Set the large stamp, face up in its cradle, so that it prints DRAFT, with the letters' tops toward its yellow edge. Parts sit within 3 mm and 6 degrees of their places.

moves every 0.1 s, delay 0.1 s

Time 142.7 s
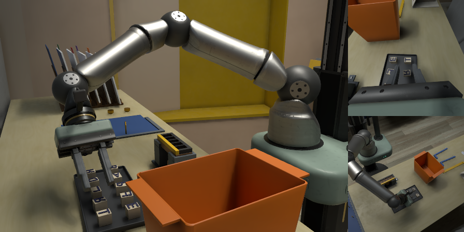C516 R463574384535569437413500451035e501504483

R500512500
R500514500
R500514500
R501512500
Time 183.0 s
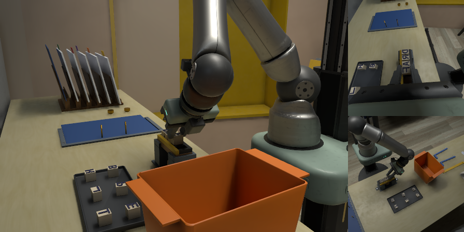C516 R500564427473570566592500538023e528468460

R500505500
hold
hold
R500500500
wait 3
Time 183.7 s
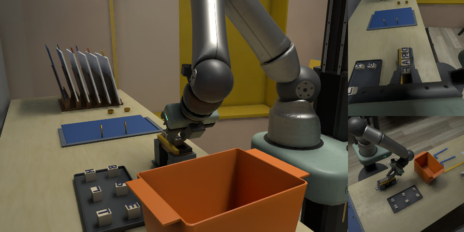C516 R500566427473571565592500538023e526469459

R500500500500500500512
hold
hold
hold
R500497500
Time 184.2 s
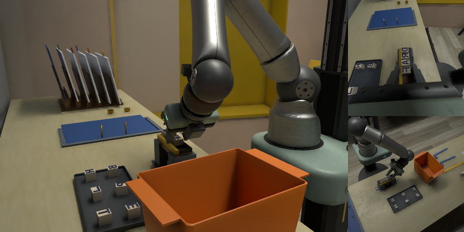C516 R500566427473571565592500538035e526469459

R500490500
R499486499500497500500
R496489497500490500500
R493493495500483500500
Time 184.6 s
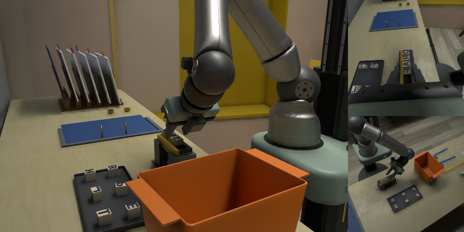C516 R500562426470571564591500542035e529467460

R492495492500481500500
R491496490500481500500
R489497488500480500500
R488497488500480500500
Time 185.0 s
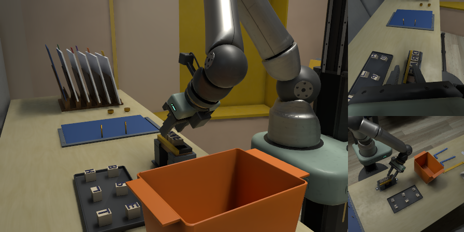C516 R496560423453571553575500566035e533464463

R489498487500481500500
R489498487500481501500
R489499487500481501500e508495506
R490499487500481500500
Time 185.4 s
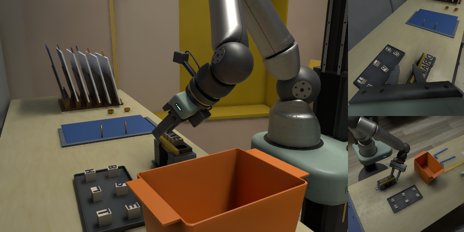C516 R491559417439570537553500585035e535463466

R490499486500481500500
R490500487500481500500
R490500486500480500500
R490501486500480500500
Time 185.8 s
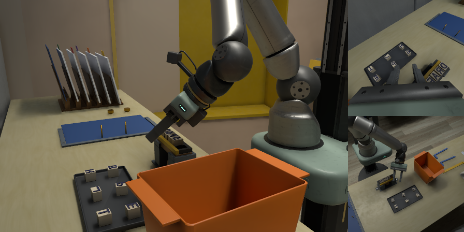C516 R486559411431570518526500597035e537462470

R491501486500481500500
R491501486499481500500
R491502487499481500500
R491503487500481500500
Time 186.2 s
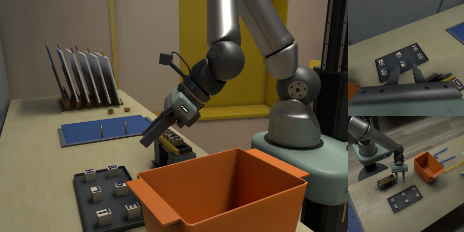C516 R482559405429570497496500600035e537462476

R492502486500480501500
R492502486499481501500
R492503487499481500500
R492504486500481500500e493508514
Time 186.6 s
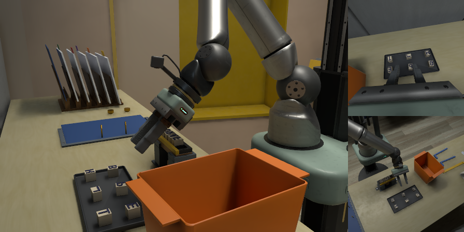C516 R479560399432570476467500594035e534465483

R493504487500481500500e492508512
R493504487500481500500e491510513
R493504487499480500500e491510511
R494505487499480500500e492509508
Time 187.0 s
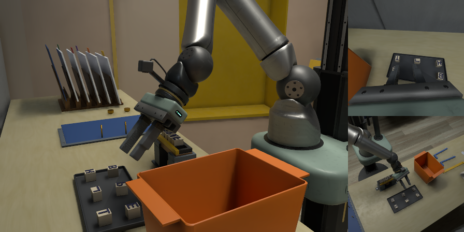C516 R475562393442570458441500581035e531469488

R494505487500481500500
R494506487500481500500
R494506487500481500500
R494506488500481500500
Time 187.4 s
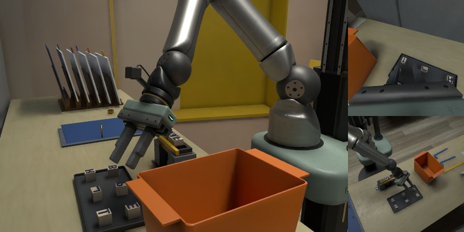C516 R473565387457570442420500560035e528471489

R494505487499481500500e511483456
R494504488499481500500e504492463
R495505489500481500500e492504480
R495506489500481500500e482513492
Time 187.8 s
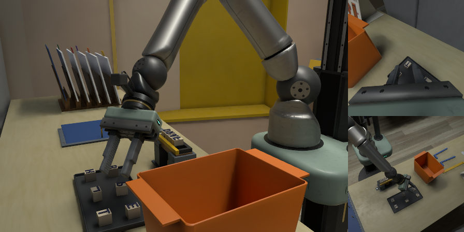C516 R470567381475569432406500534035e530467474

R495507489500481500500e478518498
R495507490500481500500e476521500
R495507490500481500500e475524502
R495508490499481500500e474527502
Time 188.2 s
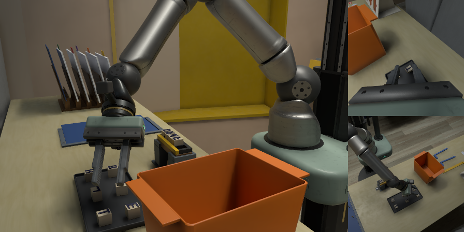C516 R468570377496569428400500505035e521474472

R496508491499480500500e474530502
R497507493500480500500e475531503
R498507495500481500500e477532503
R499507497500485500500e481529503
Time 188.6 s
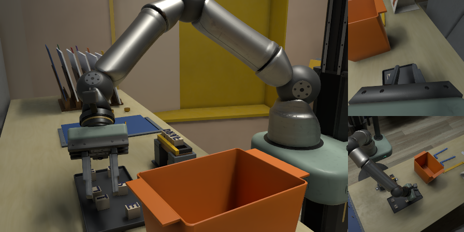C516 R466573373518569430403500475035e510487473

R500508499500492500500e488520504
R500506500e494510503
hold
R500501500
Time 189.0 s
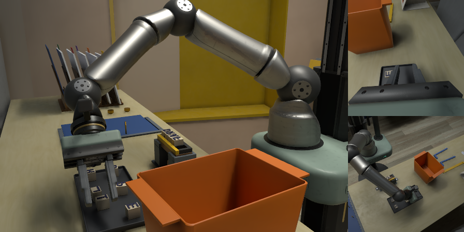C516 R466576373526569432407500464035e504496474

hold
hold
R499498505500499500500
R497496512500498500500e499504511
R494496523500496500500e499507519
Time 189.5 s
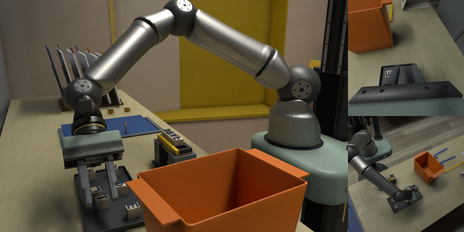C516 R466576374526569432407500464035e504496475

R493497530500495500500e500505519
R494498525500496500500e501503514
R496499515500497500500e500502508
R498503507e498505505
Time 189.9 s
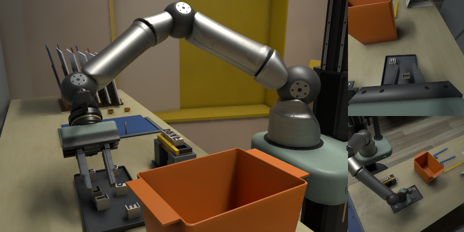C516 R463574384530569434409500459035e504498482

R500506502e497507504
R500505500e498505502
Re499501500
hold
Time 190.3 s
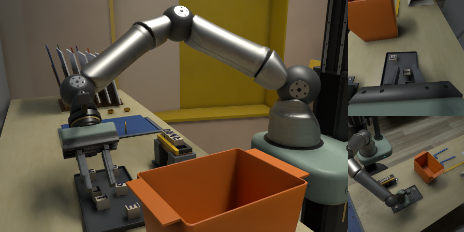C516 R463576386531569435410500457035e503500484

hold
R500508499
R501514499
R501515499
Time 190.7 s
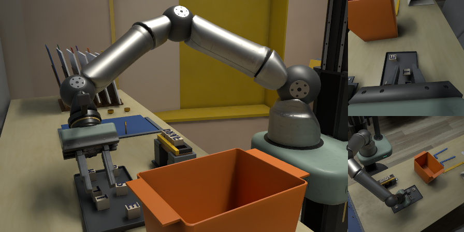C516 R463577386531569435410500457035e503501484

R500511500
R500507500
hold
hold
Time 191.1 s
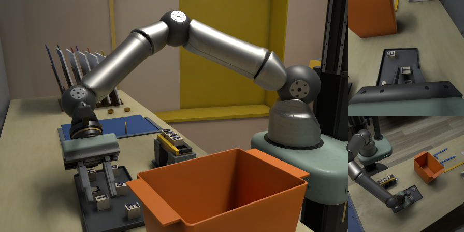C516 R463582386531569435410500457035e501503484

R500500500500500500480
hold
hold
hold
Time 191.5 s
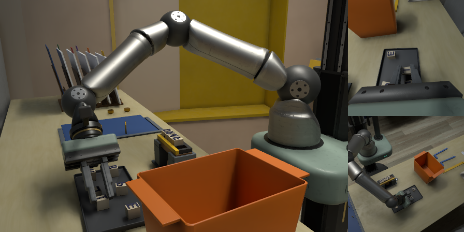C516 R463583386531569435410500457023e501503484

R500498500
R500493500
R500486500
R500481500
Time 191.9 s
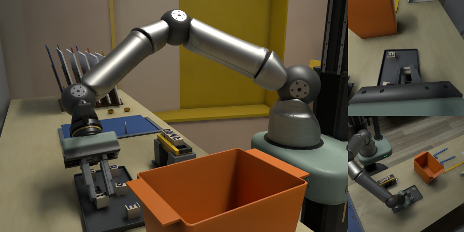C516 R463580386531569435410500457023e502503484

R500479500
R500486500
R500495500
hold
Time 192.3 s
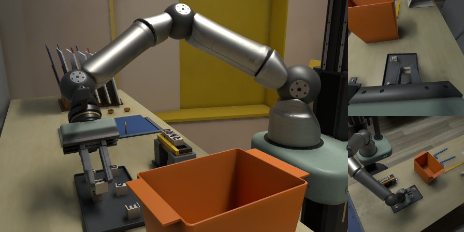C516 R463573386531569435410500457023e504498484

hold
R500495500500508500500
R500490501500516500500
R502487503500519500500
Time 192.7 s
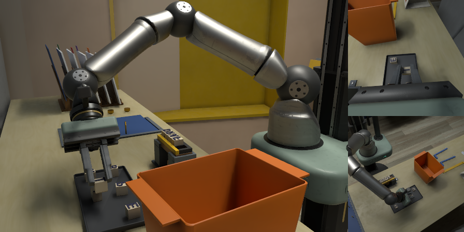C516 R463572386525569432406500465023e505497485

R503489504500519500500
R505489505500519500500
R506490505500519500500
R506490505500519500500
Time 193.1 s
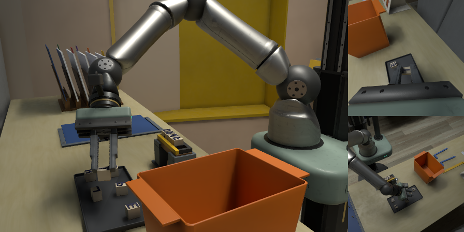C516 R465567388505569428400500494023e514486490

R506490506500518500500
R507491507500518500500
R507492506500519500500
R506492506501519500500
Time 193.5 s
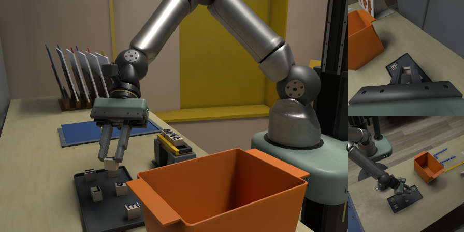C516 R468563390484569429403500522023e524475491

R506492507501518500500
R507492507500518500500
R506493507500519500500
R506493508500519500500
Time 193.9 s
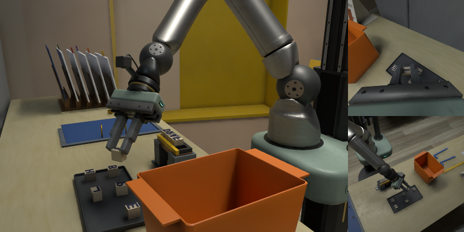C516 R470559393465569437413500549023e535465487

R507494508500519500500
R507494508500518500500
R507494507500518500500
R507495508500519500500
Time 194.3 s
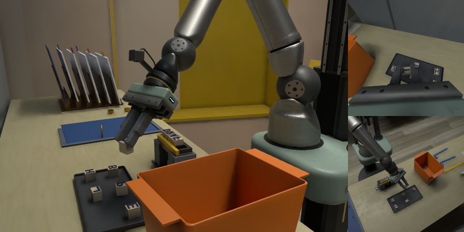C516 R473556397448569449430500572023e547457479

R508496508501519500500
R508495509501519500500e528491475
R508495509500519500500e521495486
R508497510500519500500e512497493
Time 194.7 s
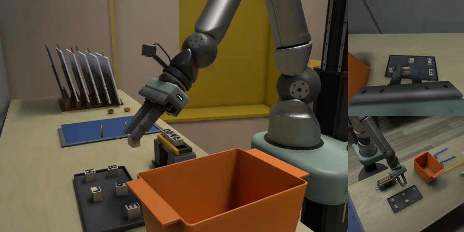C516 R477554401436569467454500589023e560451467

R509498509500519500500e505498498
R509498510500519500500e499500501
R508498510500518500500e494501503
R508498509500518500500e493502501
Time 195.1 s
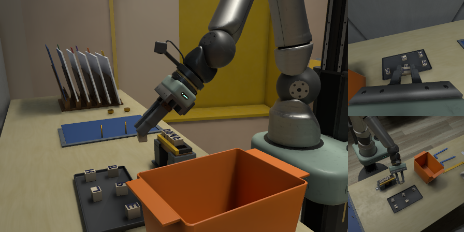C516 R481553405429569486481500598023e563451465

R509499509500519500500
R510499509500519500500e487504500
R510499509500519500500e483505501
R509500509500519499500e484505497
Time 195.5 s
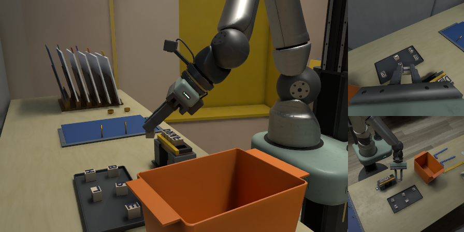C516 R485552409428569507510500600023e560452465

R510500508501518500500e485505495
R510500509501519500500e478508498
R511501509500519500500e477509498
R511501509500519500500
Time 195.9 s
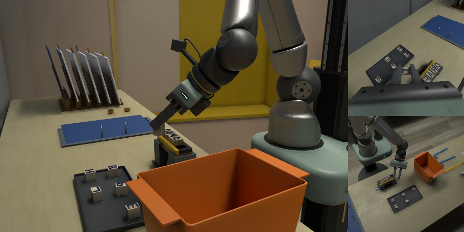C516 R489552413433569527538500593023e552454464

R511502509500519500500e480509495
R511502509500519500500e476512498
R511503509500519500500
R512503508500518500500
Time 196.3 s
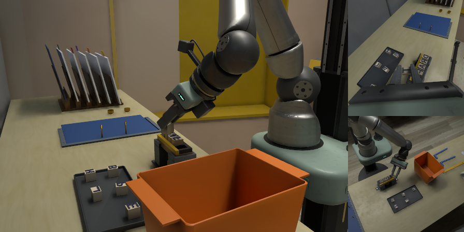C516 R494553417444569545563500578023e543458463

R512503508500518500500
R511504508500519500500
R510505507500519500500
R509504505500519500500
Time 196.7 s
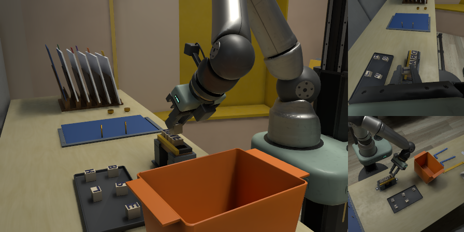C516 R499555420459569559582501557023e537462459

R507505504500517500500
R503507502500511499500
R501508500
R500507500
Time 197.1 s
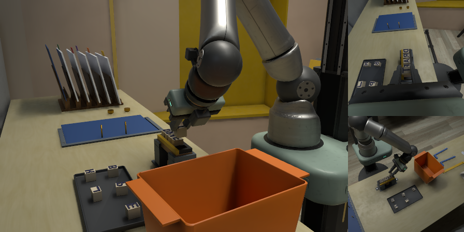C516 R502557422472570566592500539023e532465457

R500505500
hold
hold
hold
R500506500
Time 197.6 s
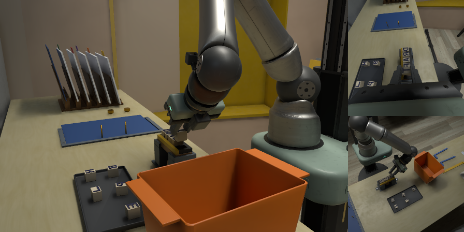C516 R502559422472570566592500539023e531466456

R501511500e490507499
R501512500e487510500
R500510500e487510501
R500509500e490508500
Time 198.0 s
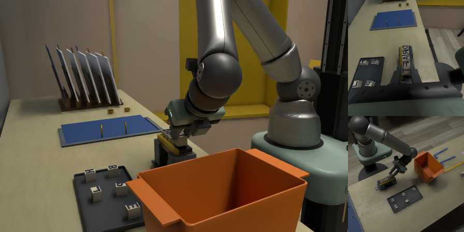C516 R502563422472569566592500539023e527469456

R500508500
R500505500
hold
hold
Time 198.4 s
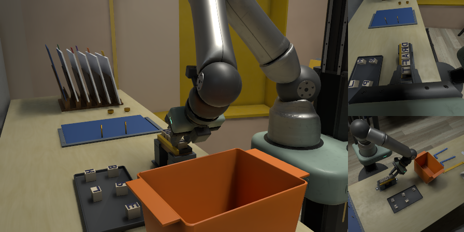C516 R502566422472569566592500539023e524472456

R500501500500500500512
hold
hold
hold
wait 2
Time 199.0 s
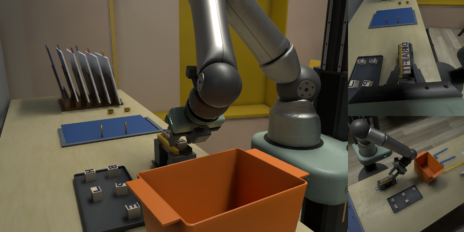C516 R502566422472569566592500539035e524472456

R500495500
R500487500
R501478499500500500510
R502472496
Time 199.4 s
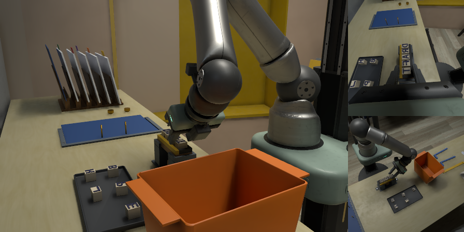C516 R502564422472569566592500539035e526470456

R503467492500500500520
R504465489
R506467487500501500515
R506471485
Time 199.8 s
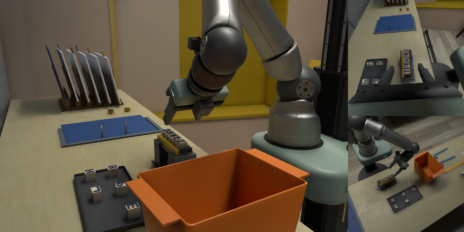C516 R503550419472570566592500539065e532465458

R505478487
R504486491
R502493495
R501497498
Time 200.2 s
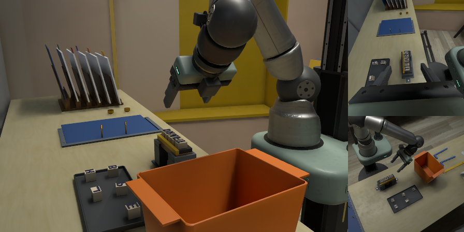C516 R506540413473570566592500538080e536463456

hold
R500500500
hold
hold
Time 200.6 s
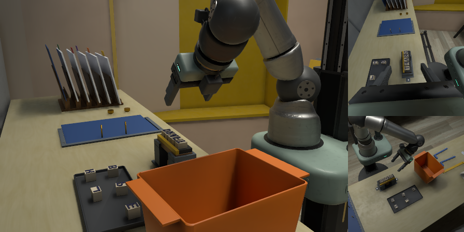C516 R506539413472570566592500539080e536463456

hold
hold
hold
hold
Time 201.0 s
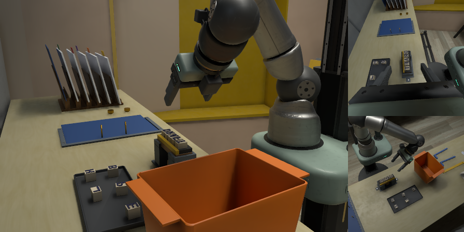C516 R506539413472570566592500538080e536463456

hold
hold
hold
hold
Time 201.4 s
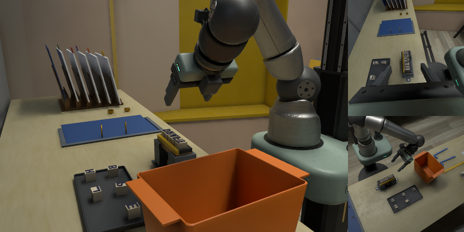C516 R506539413472570566592500538080e536463456

done
